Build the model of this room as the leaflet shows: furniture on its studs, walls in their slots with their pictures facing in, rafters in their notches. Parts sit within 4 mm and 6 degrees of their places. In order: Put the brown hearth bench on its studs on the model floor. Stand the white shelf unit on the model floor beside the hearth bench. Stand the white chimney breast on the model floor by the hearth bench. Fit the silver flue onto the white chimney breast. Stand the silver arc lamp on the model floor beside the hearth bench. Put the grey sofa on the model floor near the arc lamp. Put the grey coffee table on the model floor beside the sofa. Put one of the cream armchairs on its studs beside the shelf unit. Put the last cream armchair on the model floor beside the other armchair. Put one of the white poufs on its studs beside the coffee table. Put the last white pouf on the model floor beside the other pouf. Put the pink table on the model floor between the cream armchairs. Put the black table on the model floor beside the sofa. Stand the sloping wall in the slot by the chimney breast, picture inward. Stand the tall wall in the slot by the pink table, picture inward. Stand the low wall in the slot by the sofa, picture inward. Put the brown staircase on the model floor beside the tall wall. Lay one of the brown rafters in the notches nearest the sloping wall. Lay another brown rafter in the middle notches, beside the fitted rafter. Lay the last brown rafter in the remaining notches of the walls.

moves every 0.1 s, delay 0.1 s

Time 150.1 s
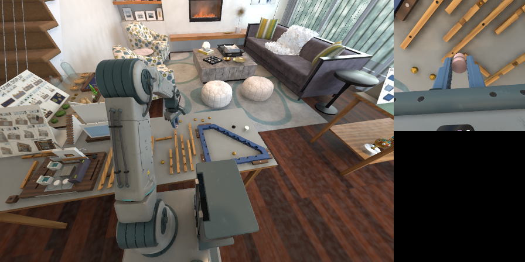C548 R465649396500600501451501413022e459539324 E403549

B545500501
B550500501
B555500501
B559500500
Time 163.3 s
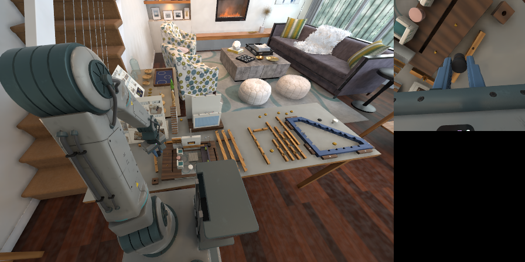C548 R453655350499600501431500427023e455525298 E403549

R560490496500520499500
R559491492500519499500
R559491488500519499500
R558491484500519500500
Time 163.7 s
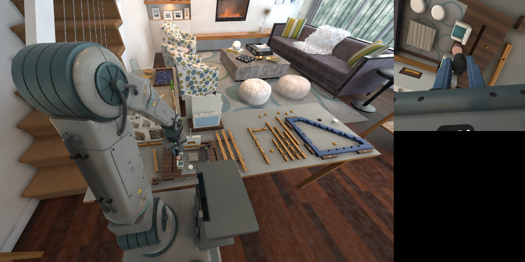C548 R479651349500600501413501450023e462524295 E403549

R557496480500519500500
R556504479500518499500
R551518481499517499500e521508519
R543531484499514500500
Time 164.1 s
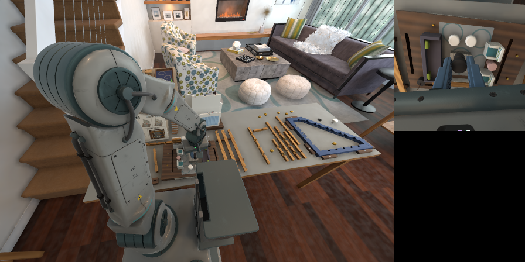C548 R503651340500600501403501476023e470525298 E403549

R529541489500509500500
R516542494500505499500
R506534497
R501523499
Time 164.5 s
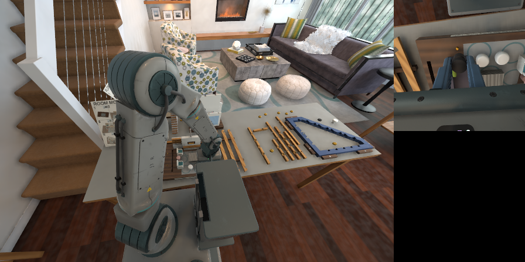C548 R514668336500600500401500488023e481533311 E403549

R499511500
R499503500
hold
hold
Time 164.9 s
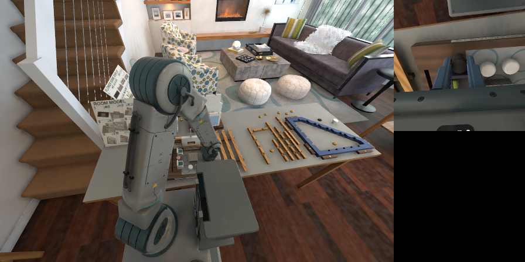C548 R514672336501600500401501488023e482534313 E403549

R500501500
R500503500500501500500
R501504500
R500504500
R500505500
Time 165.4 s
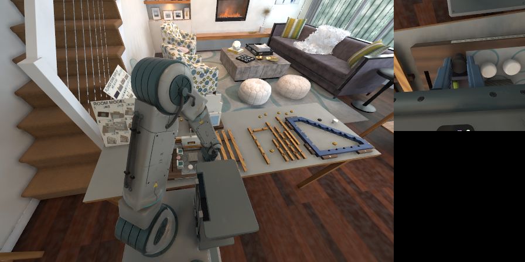C548 R515673336501600500401501489023e483535314 E403549

R500505500
R500504500
R500504500
R500503500
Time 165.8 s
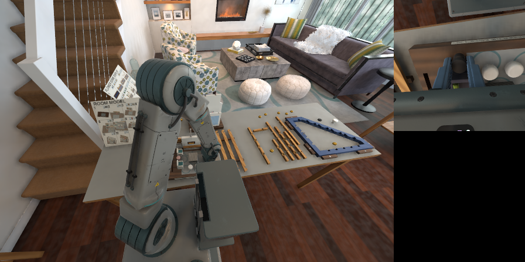C548 R515675336501600500401501489023e485536315 E403549

R500500500
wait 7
R500501500
R500502500
hold
R500503500
hold
R500500500
hold
hold
hold
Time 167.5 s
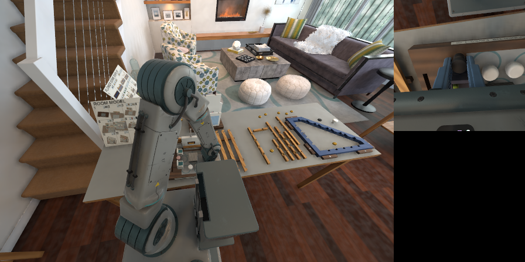C548 R515676336501600500401501489023e485536315 E403549

hold
hold
hold
R500501500
hold
R500502500
R500503500
hold
R500500500
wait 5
R500500500500500500523
hold
hold
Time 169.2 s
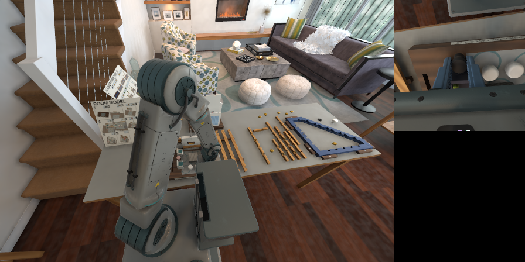C548 R515676336501600500401501489043e485536315 E403549

hold
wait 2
R500492500
R500484498
R501477486
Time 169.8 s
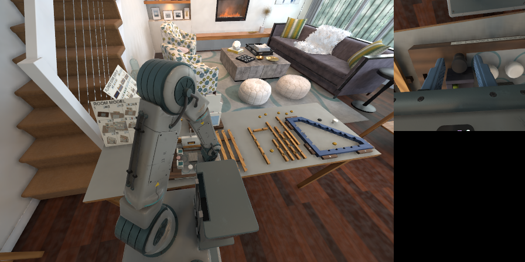C548 R515673336501600500401501489046e483534313 E403549

R503475474
R504480471
R503487475
R501494485
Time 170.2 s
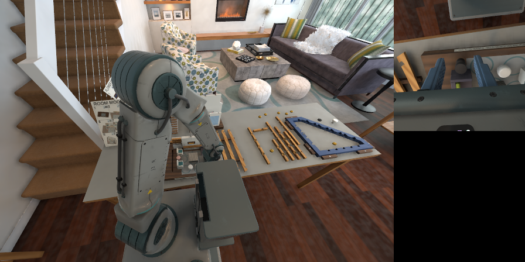C548 R516664326501600500401501489046e480528302 E403549

hold
hold
hold
hold
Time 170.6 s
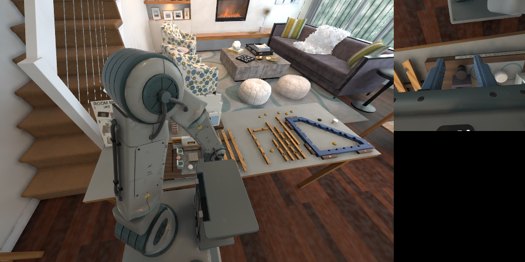C548 R516663324501600500401501489046e479527301 E403549

B499500500
B493500500
B481500500
B467500499
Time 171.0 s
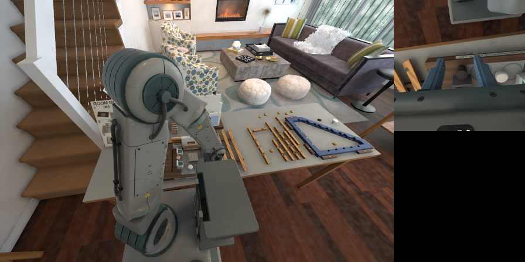C548 R517663324501600500401501489046e481528301 E403549

B455500499
B446500499
B440500499
B436500499
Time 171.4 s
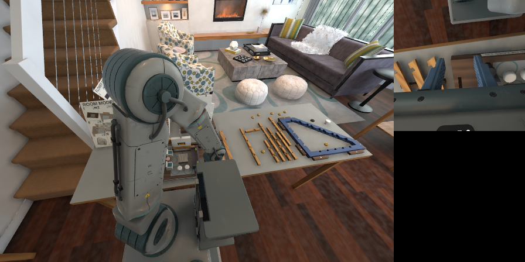C548 R516663324501600500401501489046e483528301 E403549

B437500499
B441500499
B448500499
B458500499
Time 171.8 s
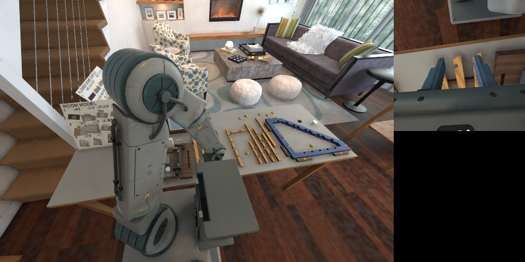C548 R516663324501600500401501489046e482528301 E403549

B470500499
B484500499
hold
hold
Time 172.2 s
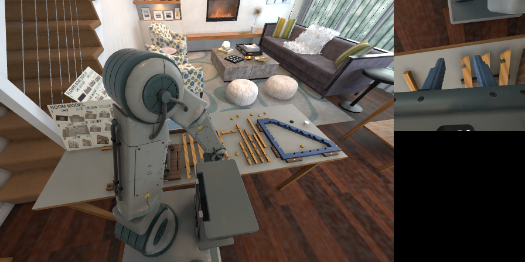C548 R516663324501600500401501489046e479527301 E403549

hold
hold
hold
hold
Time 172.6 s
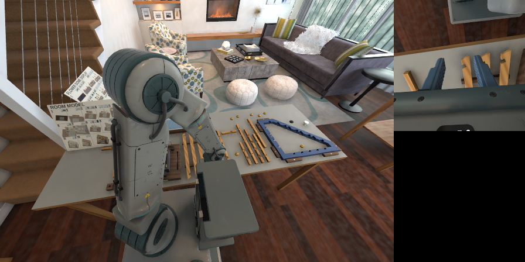C548 R516663324501600500401501489046e479528301 E403549

R494493509500497500500
R487485519500493500511
R479480532500489500500
R473478541500486500500
